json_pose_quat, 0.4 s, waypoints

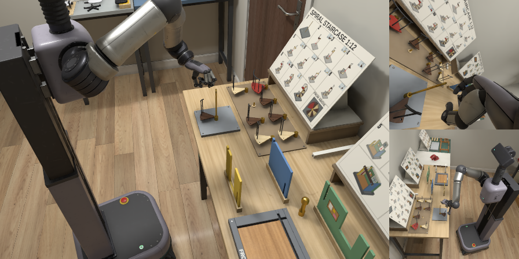R 464 -75 172, -4 -34 -94, 65 -73 23, 12, tips 14 22 90, 15 57 92, 5 36 62, -8 34 55. Base. Camera 39 -964 856, 29 69 -67, 90 -43 -5
{"arm": {"position": [0.464, -0.075, 0.172], "rotation": [0.155, 0.925, 0.336, -0.080], "gripper": 0.012, "thumb": [0.014, 0.022, 0.090], "index": [0.015, 0.057, 0.092], "middle": [0.005, 0.036, 0.062], "ring": [-0.008, 0.034, 0.055]}, "base": [0.000, 0.000, 0.000]}

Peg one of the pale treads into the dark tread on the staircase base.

{"arm": {"position": [0.548, -0.228, 0.156], "rotation": [0.174, 0.846, 0.491, -0.118], "index": [0.015, 0.056, 0.092], "ring": [-0.009, 0.034, 0.055]}}
